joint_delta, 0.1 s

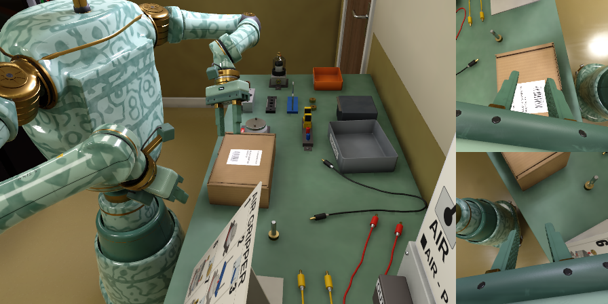R joints 63 68 -54 125 -105 87 -62, 390 -204 173, 3 53 -85, 100 -4 0, 40. L joints 80 50 -80 135 -132 69 -31, 391 61 166, 26 -57 -78, -94 5 -34, 40. Torso joints 337. Base. Camera 749 -612 642, -39 71 -58, 90 43 -7

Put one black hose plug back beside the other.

R500499500500499500500500 L499509506478517505505497 B500500500
